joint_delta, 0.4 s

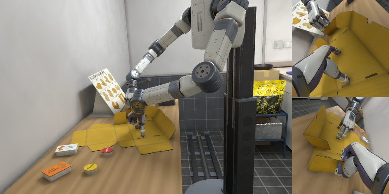R joints 43 47 -81 87 -85 33 125, 465 -157 856, 0 7 -100, 28 96 6, 0, tips 17 26 106, 20 35 72, 6 44 74, -10 41 66, -22 39 59. L joints 31 25 -60 73 76 -51 -64, 475 57 816, 1 -2 -100, -6 100 -2, 94, tips 15 8 124, 24 -101 125, 7 -101 125, -10 -41 66, -21 -39 60. Torso joints 874. Base. Camera 633 1199 1275, -17 -96 -24, -98 19 -7

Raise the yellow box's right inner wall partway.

R497569534527565535434500t500500500i500500500m500500500r500500500l500500501 L508522497556477476558491t501493502i500500500m500504502l500500500 B500500500
